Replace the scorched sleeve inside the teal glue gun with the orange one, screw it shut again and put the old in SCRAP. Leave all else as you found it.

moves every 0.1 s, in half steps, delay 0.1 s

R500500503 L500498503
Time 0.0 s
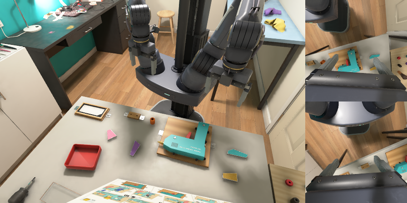C544 R487614420500600500578500438110e472535494 L561612366500600500578500438110e593539436

R500496503 L500496503
R499486502e500488500 L499486502e500488500
R499474502e500474500 L499474502e500474500
R500464503e500462500 L499464502e500462500
R500454503e500458500 L500454503e500458500
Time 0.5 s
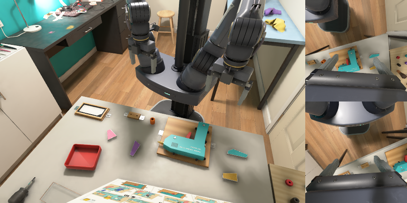C544 R487611420500600500578500438110e472533494 L561609366500600500578500438110e593537436

R500444503e499456502 L500442503e502456501
R499448502e499456502 L500446503e502456501
R499454502e500456500 L500454503e500456500
R499456502e500456500 L499456502e500456500
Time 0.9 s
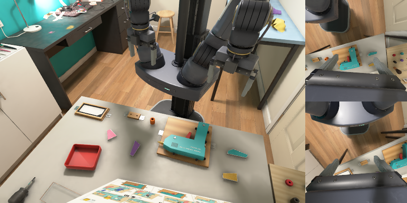C544 R487601420500600500578500438110e471524494 L561598366500600500578500438110e593528437

R502454501e500456500 L499452502e500456500
R500458503e500458500 L500458503e500458500
R500458503e500458500 L502458501e500458500
R499456502e500456500 L500456503e500456500
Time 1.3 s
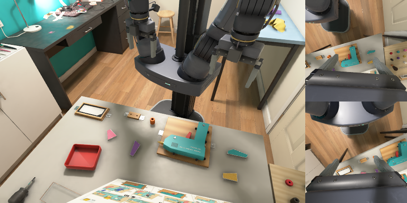C544 R487593419500600500578500438110e472515494 L561590366500600500578500438110e593519437

R499456502e500456500 L499454502e500456500
R499458502e500456500 L499456502e500456500
R500456503e500456500 L499456502e500456500
R500456503e500456500 L500456503e500456500
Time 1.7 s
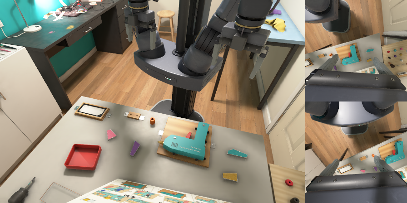C544 R487583419500600500578500438110e472505494 L561580366500600500578500438110e593510436

R500456503e500456500 L500456503e500456500
R500458503e500458500 L500456503e500458500
R500460503e500458500 L500460503e500458500
R500466503e501456498 L500466503e498456499
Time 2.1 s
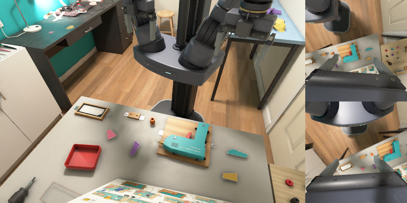C544 R487575420500600500578500438110e472496494 L561572366500600500578500438110e593501436

R500480503e502470497 L500480503e498468499
hold
hold
hold
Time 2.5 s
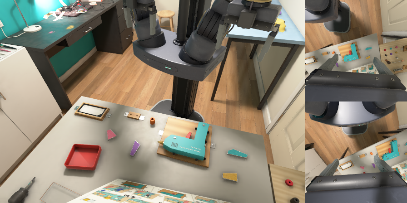C544 R487570420500600500578500438110e472490493 L561567366500600500578500438110e593494436

hold
hold
R499498502 B501499502
B503497509
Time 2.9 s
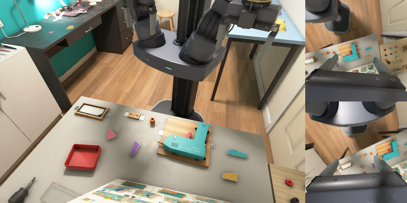C544 R487570420500600500578500438110e472490494 L561567366500600500578500438110e593494436

B506494520
B510490533
B514486545
B517482556
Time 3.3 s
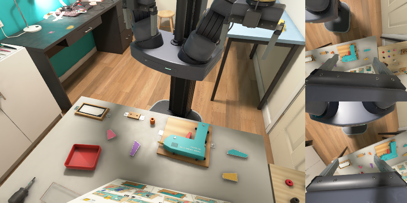C544 R487570417500600500581500442110e468490490 L564567368500600500581500442110e592494439

B519480563
B522479571
B524478575
B525476579
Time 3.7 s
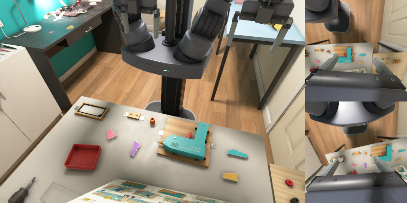C544 R488569408500600500591500457110e456490476 L572567374500600500591500458110e587494449

B525476580
B525476582
B524477577
B522479570
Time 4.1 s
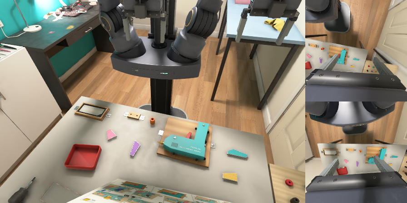C544 R493570396500600500598500483110e445490456 L583567384500600500598500483110e579494460

B520481563
B517483555
B513486544
B510490533
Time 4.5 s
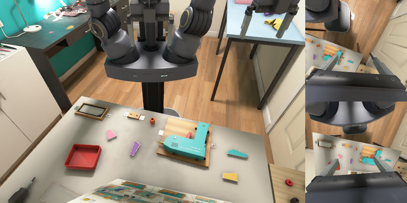C544 R497570389500600500600500499110e440490438 L588567392500600500600500499110e571494467

B506493521
hold
hold
hold
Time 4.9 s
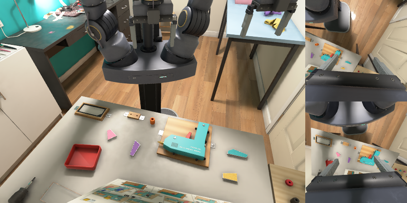C544 R499570386500600500600500506110e439490431 L590567396500600500600500506110e567495469

hold
hold
hold
hold
R488504496500500500460
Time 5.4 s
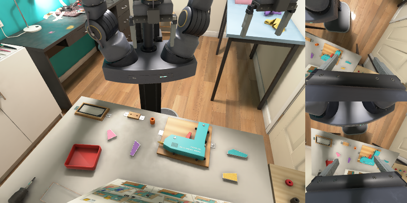C544 R499570386500600500600500505110e439490432 L590567396500600500600500506110e567494469

R477512487500502500460
R457526471497504500460
R441536459497506500500
R425546449497506500500
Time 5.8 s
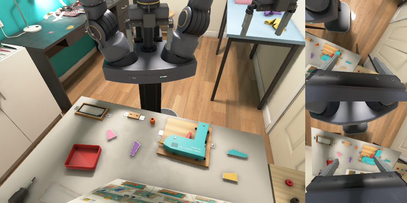C544 R495572383500600500600500504110e437490431 L590567396500600500600500505110e567494469

R419550444497506500460
R416552442496508502472
R416550442494508501500
R417550443496506499500
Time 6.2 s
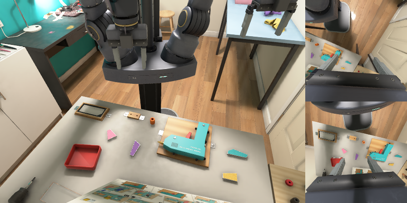C544 R479583372499600498600501499065e434491428 L590567396500600500600500506110e567494469

R415552444497506500500
R417552443496508502500
R416552442496508502500
R416550442494508501500
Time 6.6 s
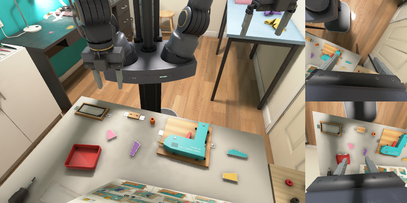C544 R461594360499600496600501494056e434493422 L590567396500600500600500506110e567494469

R417550443496506499500
R419550444497506500500
R419550444496508502500
R416552442494508501500
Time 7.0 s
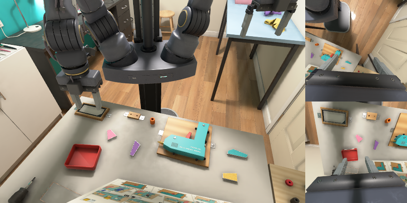C544 R444605348499600494599501489056e433497411 L590567396500600500600500506110e567494469

R419550442494508501500
R417550443497506500500
R417550443497506500500
R417550443494508501500
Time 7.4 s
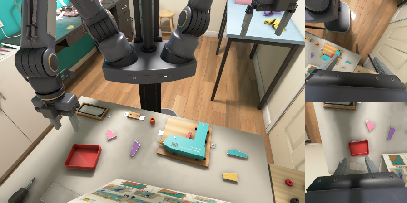C544 R426616335498600492599501484056e430505398 L590567396500600500600500506110e567495469

R420550443494508501500
R417552443496508499500
R417552443496508499500
R420550443494506501500
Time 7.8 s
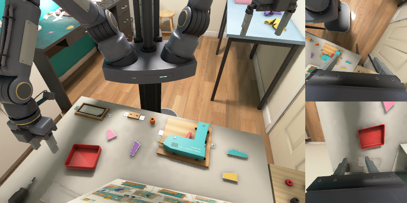C544 R409627323497599489598500478056e423516387 L590567396500600500600500506110e567495469

R423546445496506502500
R439536458497506500500
R460522474497504500500
R481510488
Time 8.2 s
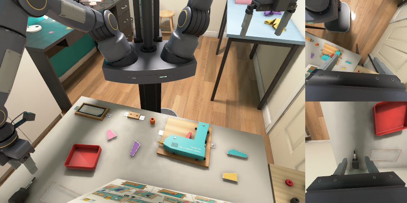C544 R394637312497599488597500474056e415530378 L590567396500600500600500506110e567495470

R495502496
hold
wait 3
R500496503
R502496504
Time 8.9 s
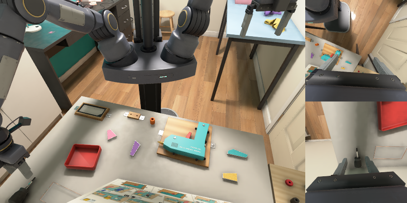C544 R391638310496599487596500473056e414533377 L590567396500600500600500506110e567495470

hold
hold
hold
R500506500500500500469
R501514498
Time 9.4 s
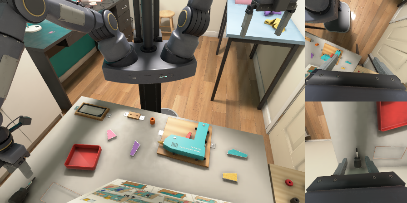C544 R391638311496599487596500473056e414532377 L590567396500600500600500506110e567495469

R501530496500502500500
R501542493
R501548493
R502546494
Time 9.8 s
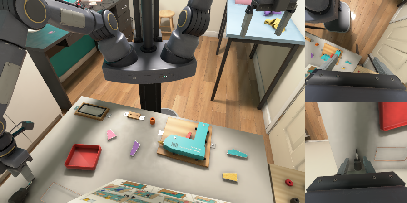C544 R391644310496599487596500472036e414537375 L590567396500600500600500506110e567495469

R501540496
R500534497
R500524497
R500514500
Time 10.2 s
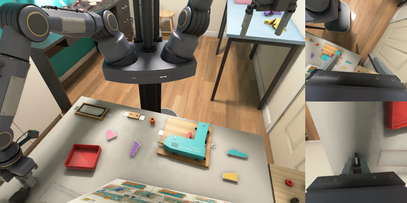C544 R391652308496599487596500472025e414544372 L590567396500600500600500506110e567495470

R500506500
hold
hold
R499498502500502500476
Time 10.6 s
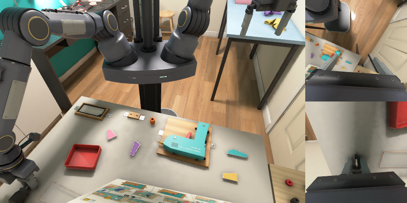C544 R391655308496599487596500472025e413545371 L590567396500600500600500506110e567495470

hold
hold
hold
hold
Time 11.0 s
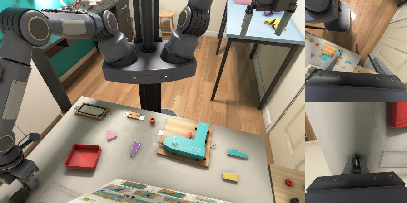C544 R391655308496599487596500472021e413546371 L590567396500600500600500506110e567495470

hold
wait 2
R500490503 L487504497500500503460
R502478504500498500500 L469510491499500507460
R508460506498496499500 L442522480499500512460
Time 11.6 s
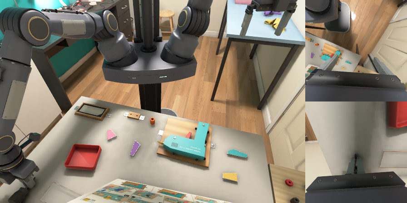C544 R391655308496599487596500472006e413545371 L590567396500600500600500506110e567495469

R516448512500490497500 L418530472498500516500
R531444522502480491500 L399538464497500520500
R550448534504468488500 L391540461496500525461
R570460547502454484500 L388540461496500525500
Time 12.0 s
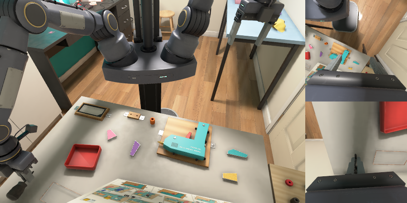C544 R395646310500599487598498479006e413537375 L573573390489599499599511505080e569494465

R587470555500442480500 L388540461497500523500
R597476561497436475500 L387540460497498523500
R602478562494436472500 L390540459496498525500
R604478566489434471500 L388540458496500525500
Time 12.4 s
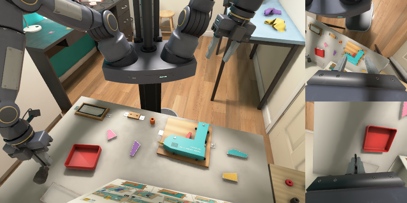C544 R411639320517598490597484517006e408528383 L550582381473596498596527506056e572494454

R604476566487434472500 L390540459496500525500
R602476564482436471500 L388540458496500525500
R600476563481438470500 L390538459496500525500
R604476566476438469500 L388538458496500525500
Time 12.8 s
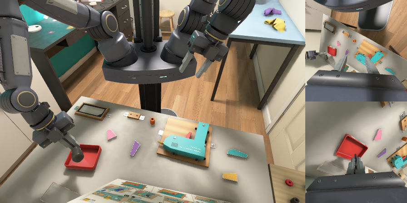C544 R433634333540592495574471561006e401525391 L526591373457590497590543505056e573495438

R602474564472442468500 L391538458496498522500
R600474563469446468500e463520514 L394538460496498522500
R599476562467448467500e463530509 L400540465497500520500
R600476563463448466500e461542505 L411544471496500518500
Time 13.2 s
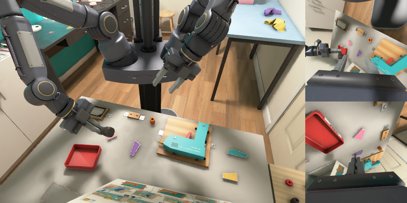C544 R454629346560580499535475590006e393527395 L503599365443582495582557505056e571501418

R594476561463452466500 L425548479497500510500
R574478548470464474500 L443548488
R548484530479480481500 L457546494498500503500
R525492517487490490500 L464542497
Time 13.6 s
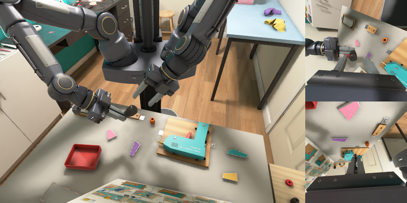C544 R472625356574567503502493600006e386535396 L488607360437577495577563504056e567509401

L474534497
L482522501
L492512501500498500460
R502498501 L499504502500498500460
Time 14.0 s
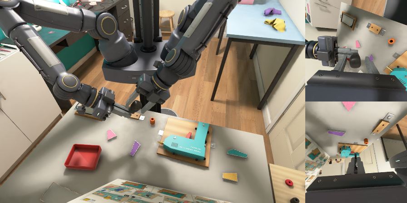C544 R476624359578562503495501600006e384538396 L480616360436577494576564504056e564515393

L500500503500500500460
hold
L500498503500500500460
L502498501500500500466
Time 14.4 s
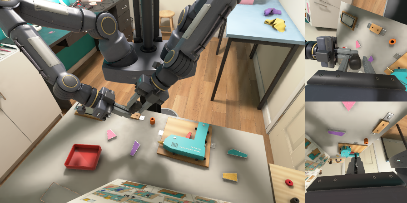C544 R476624359578563504495500600006e384538396 L480617360436577494576564504033e563515393

hold
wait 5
R502500504 L502498504
hold
R500500503
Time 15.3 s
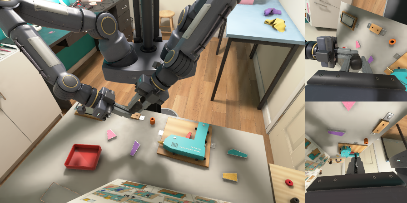C544 R476624359578562504495500600006e384538396 L480617360436577494577564504031e563515393

hold
hold
R502500501500500500525
hold
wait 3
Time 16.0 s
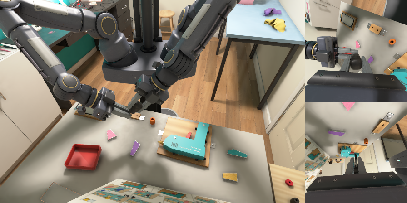C544 R476624359578562504495500600018e384538396 L480617360436577494577564504031e563515393

L503498502
R498496503
R493492502
R484486500
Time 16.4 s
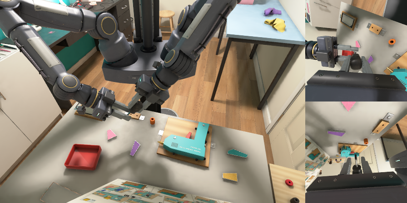C544 R476624359578562504495500600031e384538396 L480617360436577494576564504031e563515393

R474478500500500503500
R466476504503502512500 L507498501498502496500
R463480509506506522500 L517496498496506492500
R468490515507510536540 L535494491491512483500
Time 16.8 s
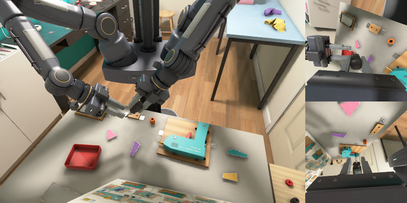C544 R470620359574567504496499600031e384532401 L481617360437578494578563503031e563515393

R473500522509514550540 L555492485487520472500
R474506523510518561540 L574490479485528461500
R473508525510522566540 L588488475486534453500
R473504525505524565529 L592490473487536452500
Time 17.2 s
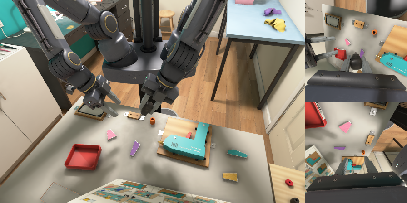C544 R464621363546589503509492599059e400514404 L493615356455589495588544484031e557508399

R473502525502524562500 L592492473490538451500
R476500522501522554500 L587494474493544454500
R483500515499516540500 L577498476495552458500
R490500510499510524500 L559504483494566465500
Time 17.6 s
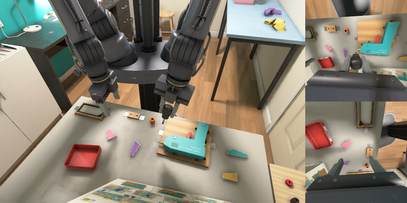C544 R458621368507600501527497596080e421502406 L511614350485599497589513455031e550504403

L539508490494582478500
L519512495499596489500
L508514499498604496500
L502514501500608500500
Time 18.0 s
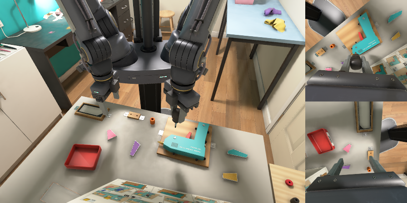C544 R457621369500600500530500595080e426501406 L518616347498600499547500412031e551507400

L500514500500610500500
L500514500500612500500
L500514500500612500500
L499514502499610502500
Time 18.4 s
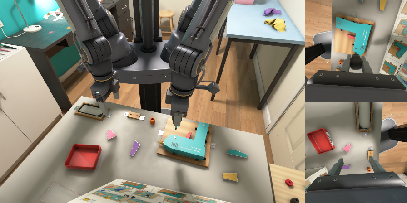C544 R458621369500600500530500595080e426501406 L519619347498600501470500405031e557511395

L499514502499610502500
L499514502500612500500
L497512500500610500500
L499512502500608500500
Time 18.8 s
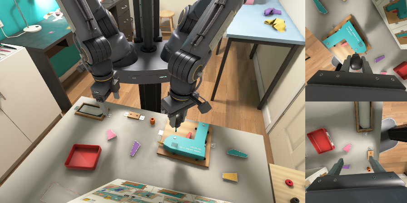C544 R458621369500600500530500595080e426501406 L518623347499600503410500456031e563517391

L499514502499608502500
L499512502500596500500
L499508502500568500500
L499504502500542500500
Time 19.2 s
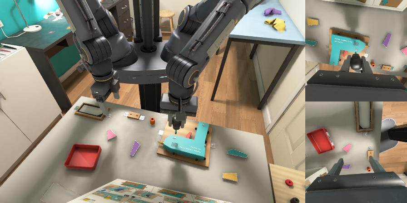C544 R458621369500600500530500595080e426501406 L518625346501600503403500525031e567523388

hold
L500498503
hold
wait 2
L500510503500502503500
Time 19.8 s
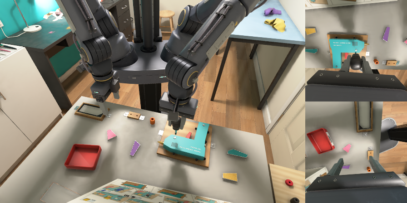C544 R458621369500600500530500595080e426501406 L518626347501600503407500536031e568524387

L500522503499502504500
L500524503
L499518502500500503500
L499514502
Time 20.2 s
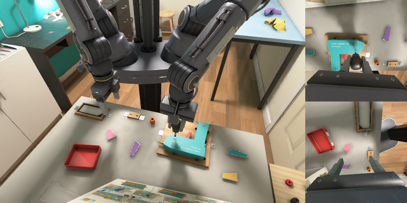C544 R458621369500600500530500595080e426501406 L518630347499600503407498537031e568526386

L502510501500492500500
L502504501500452500500
L502504501500406500500
L502504501500382500500
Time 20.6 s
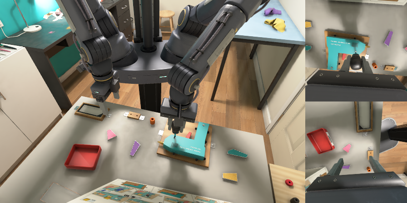C544 R458621369500600500530500595080e426501405 L518631347497600503401497515031e568526385

L503504502498378499500
L502504504498378499500
L502504504500376500500
L502504504500374500500
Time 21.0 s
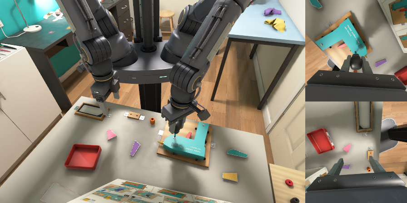C544 R458621369500600500530500595080e426501405 L518631347496600499424497435031e562520388

L502504504500376500500
L500504503500376500500
L500504503500378500500
L500504503500376500500
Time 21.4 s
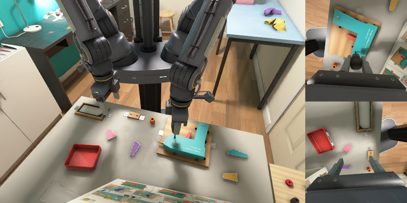C544 R458621369500600500530500595080e426501405 L519631347498600497502497400031e553515390

L499504504500378500500
L499504504500378500500
L499504504500378500500
L499504504500376500500
